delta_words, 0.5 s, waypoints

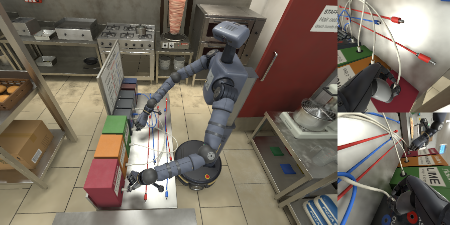R -187 941 783, -64 77 -3, 5 0 -100, 6, tips 19 34 123, 16 65 125, 7 45 63, -10 43 55, -22 42 50. L -167 926 332, -67 63 -39, 3 -50 -87, 5, tips 17 -35 123, 15 -65 126, 6 -45 62, -10 -43 56, -22 -42 51. Base. Camera 1002, 4 70 72, 100 -6 0

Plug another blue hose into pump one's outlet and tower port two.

R right 46 up 63 away 31 tipnear 6 cw 14 tipleft 2 open 3t496495501i500499500m500499510r500498508l501498508 L right 49 up 56 near 1 tipaway 3 ccw 14 tipleft 4 open 4t498505501i500501500m500501507r501503505l500502505 B500500500
